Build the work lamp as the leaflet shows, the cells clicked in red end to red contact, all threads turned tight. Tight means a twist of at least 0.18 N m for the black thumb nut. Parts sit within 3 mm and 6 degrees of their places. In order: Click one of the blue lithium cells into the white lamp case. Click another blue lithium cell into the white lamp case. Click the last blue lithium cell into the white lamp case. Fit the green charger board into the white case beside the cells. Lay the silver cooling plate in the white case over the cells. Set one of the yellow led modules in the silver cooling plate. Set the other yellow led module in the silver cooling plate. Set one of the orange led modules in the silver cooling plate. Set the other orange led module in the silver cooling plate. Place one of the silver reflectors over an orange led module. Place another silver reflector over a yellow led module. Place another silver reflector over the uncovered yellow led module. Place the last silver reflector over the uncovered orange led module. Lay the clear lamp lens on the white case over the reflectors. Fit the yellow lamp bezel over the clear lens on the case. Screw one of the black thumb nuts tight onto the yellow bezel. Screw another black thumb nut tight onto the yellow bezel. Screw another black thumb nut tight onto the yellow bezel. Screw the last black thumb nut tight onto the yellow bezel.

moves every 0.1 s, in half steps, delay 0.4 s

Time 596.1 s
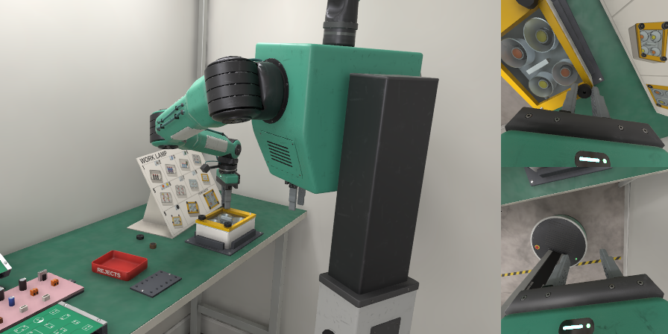C514 R544623592500600500550500587056e624556638 L488644643501600500483501599025e447560563

L499498497503612499500e502492507
L499498497503612499500
L499498497500610500500
L499498497500610500500e505494504
L499498497500610500500
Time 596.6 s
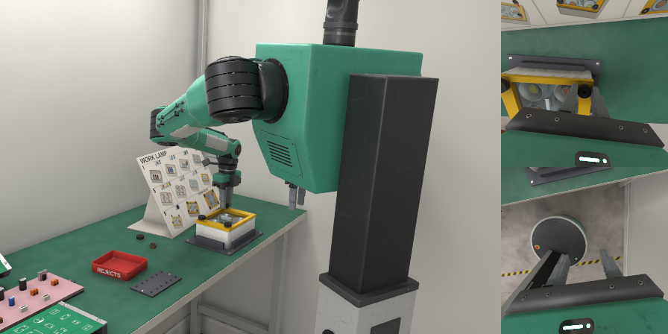C514 R544623592500600500550500587056e624556638 L488644643501600500575499566025e447558564

L499498497502612501500
L499498497502612501500e503496503
L499498497500612500500
L499498497500610500500
L499498497502610501500e503494503
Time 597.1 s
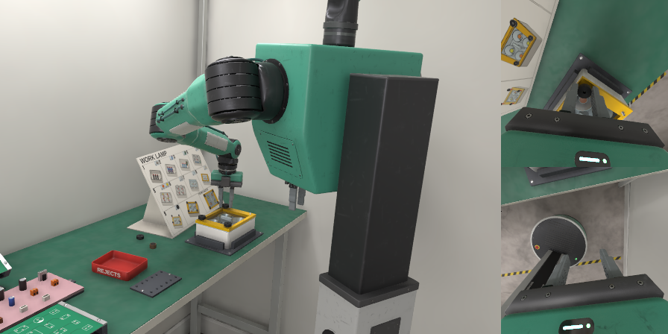C514 R544623592500600500550500587056e624556638 L488644643501600500596499472025e447556565

L499498497502612501500
L499498497502612501500
L499498497502610501500e505498504
L499498497502610501500
L499498497502612501500
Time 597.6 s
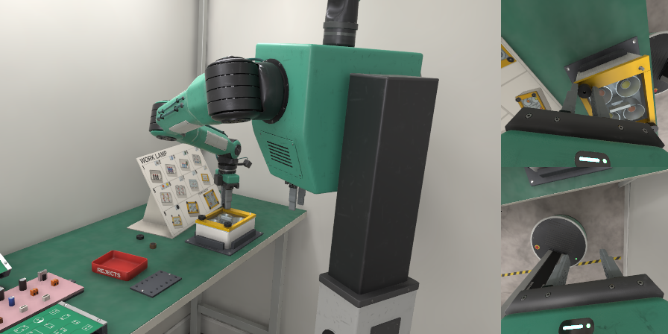C514 R544623592500600500550500587056e624556638 L488644643501600500526499404025e447555566

L499498497502612501500e503496503
L499498497503612499500
L499498497503612499500
L499498497503612499500e503496503
L499498497503610499500
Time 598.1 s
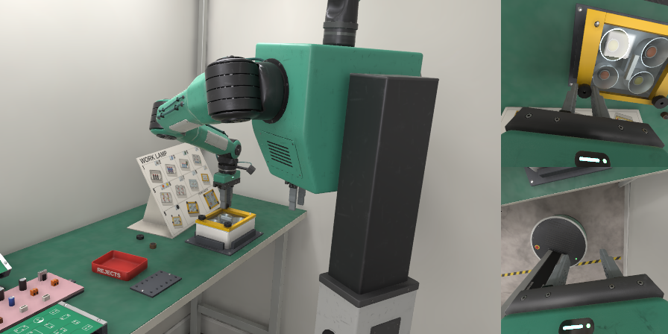C514 R544623592500600500550500587056e624556638 L488644643501600499432500426025e447554566

L501498498502604501500
L501498498500566500500
L501498498500526500500
hold
hold
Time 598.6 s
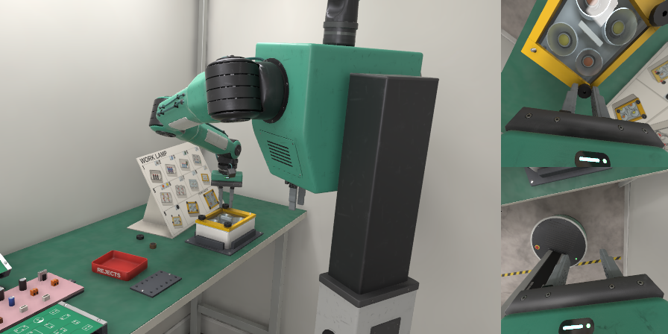C514 R544623592500600500550500587056e624556638 L488644642501600500401501517025e447552566

L499498497500454500510e504500501
L499498497500408500509
L499498497500388500500
L499498497501388498500e504504501
L499498497501390498500
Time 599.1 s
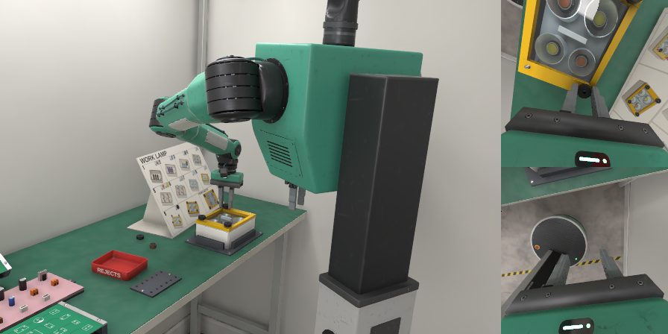C514 R544623592500600500550500587056e624556638 L488644643501600500401501517025e447552566

L499496497500388500500
L500498496498388499500e506506502
L500498496500388500500
L499498497500388500500
L499498497500388500500e504506500
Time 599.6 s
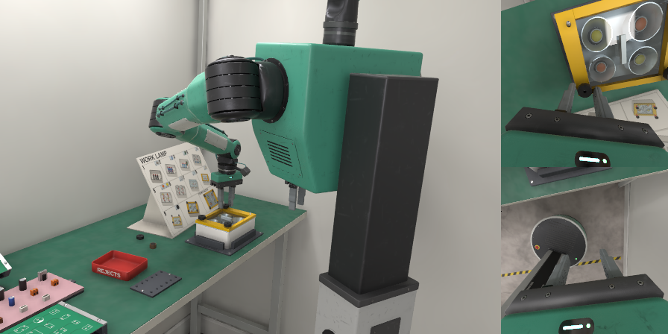C514 R544623592500600500550500587056e624556638 L488644643501600500434501425034e447554566

L499498497500390500500
L501496498500390500500
L501498496499388497500e504508500
L499498497500388500500
L499498497500388500500
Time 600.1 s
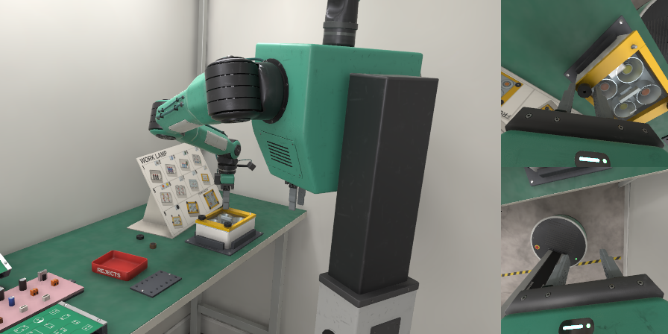C514 R544623592500600500550500587056e624556638 L488644643501600500529500404034e447554566

L500498496500388500500e504508500
L500498496500388500500
L501498498500388500500
L501498498501390498500e504508500
L499498497501388498500
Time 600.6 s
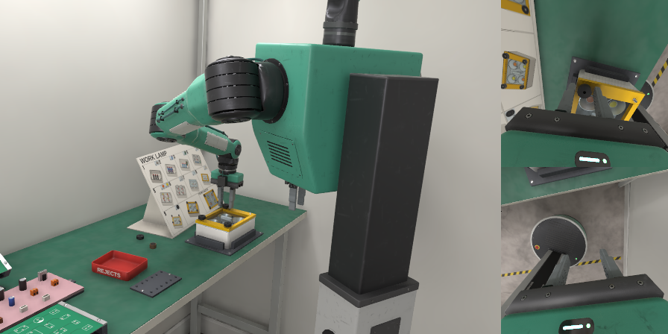C514 R544623592500600500550500587056e624556638 L488644643501600500597499474034e446556565

L497496497500388500500
L500498496500388500500e504508500
L499498497500388500500
L501498496501388498500
L501498496501388498500e504510500
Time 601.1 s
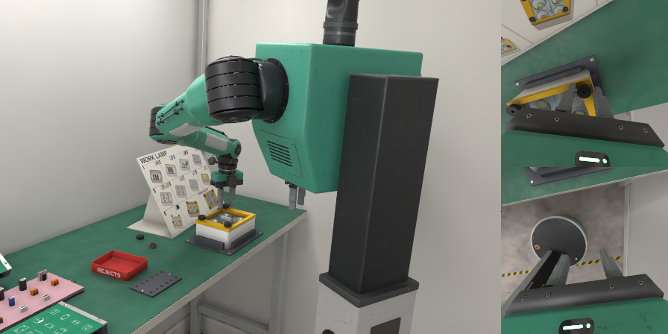C514 R544623592500600500550500587056e624556638 L488644643501600500573499569034e447558564

L499498497500388500500
L499496497500390500500
L500498496500396500500e504510500
L499498497500434500500
hold
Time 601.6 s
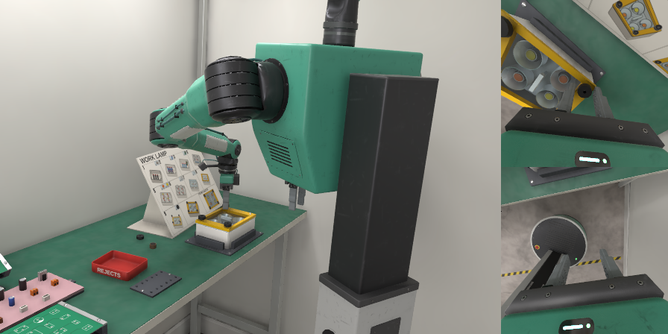C514 R544623592500600500550500587056e624556638 L488644643501600500479500598034e447560563

L501498498500496500500
hold
L499498497500508500467
L499498497500546500500
L499498497502586501500e502492505
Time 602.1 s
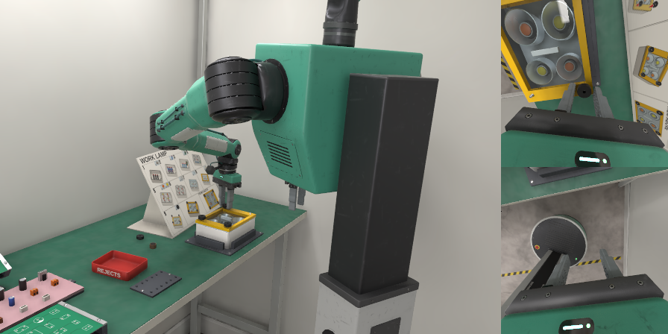C514 R544623592500600500550500587056e624556638 L488644643501600500435501576034e447561563

L499498497503606499500
L499498497500612500500
L499498497502612501500e502490505
L499498497502612501500
L499498497502612501500
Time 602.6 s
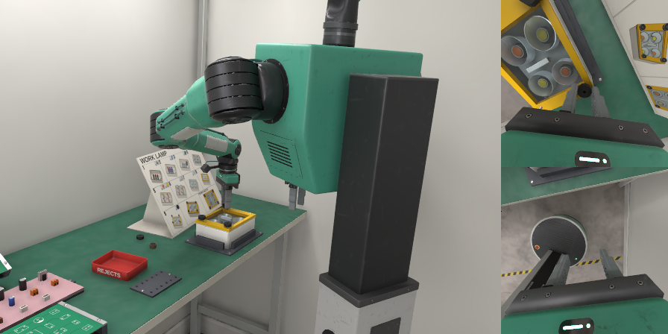C514 R544623592500600500550500587056e624556638 L488644643501600500480500598025e447560564

L501498498502612501500e504492506
L501498498502612501500
L501498498502612501500
L499498497500610500500e505494504
L499498497500612500500
